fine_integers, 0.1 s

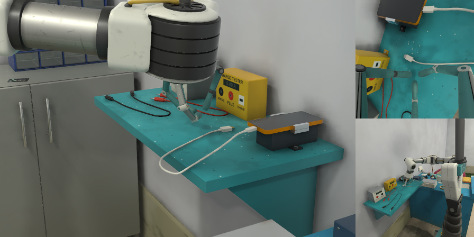R 567 -22 23, 43 0 -90, -90 0 -43, 19, tips 0 -15 167, 14 8 167, -14 8 167. Camera 190 -1012 375, 29 91 -31, 95 -31 -1
56716,-2179,2267,-19740,19798,-4405,1855,0,-1500,16722,1374,796,16750,-1396,811,16746

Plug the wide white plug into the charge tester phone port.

58097,-3355,2789,-17760,21490,-5304,1879,0,-1505,16717,1363,814,16780,-1387,829,16777
